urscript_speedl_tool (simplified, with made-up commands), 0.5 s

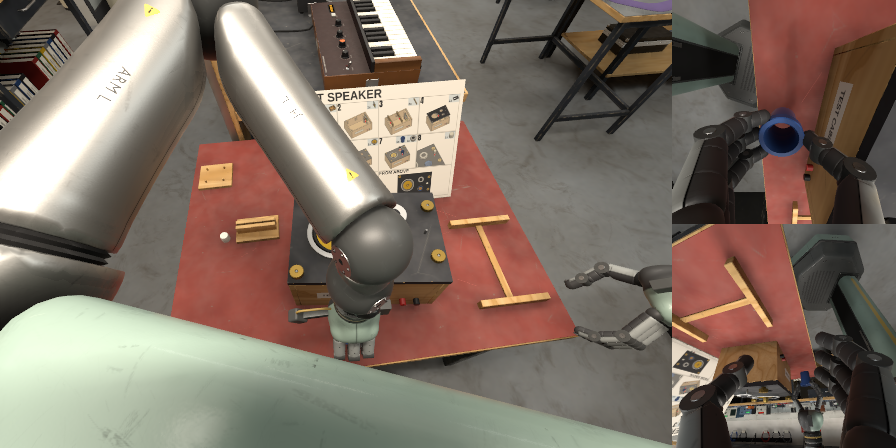R 429 510 147, -57 82 7, -12 0 -99, 70, tips 0 -45 145, 23 44 147, 0 43 147, -23 43 147. L 24 552 125, -1 100 0, -5 0 100, 44, tips 0 29 144, 23 -24 145, 0 -33 147, -23 -24 145. Base. Camera 1473, 0 85 53, 100 0 0

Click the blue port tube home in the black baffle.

right: speedl(in_tool([0.000, 0.000, 0.000, 0.00, 0.00, 0.00]), a=5)
right: rq_move(112)
right: set_thumb([0.000, 0.000, 0.000])
right: set_index([0.000, 0.000, 0.000])
right: set_middle([0.000, 0.000, 0.000])
right: set_ring([0.000, 0.000, 0.000])
left: speedl(in_tool([-0.085, 0.011, -0.134, 0.00, 0.00, 0.00]), a=5)
left: rq_move(196)
left: set_thumb([0.000, 0.000, 0.000])
left: set_index([0.000, 0.000, 0.000])
left: set_middle([0.000, 0.000, 0.000])
left: set_ring([0.000, 0.000, 0.000])
set_base([0.000, 0.000, 0.000])
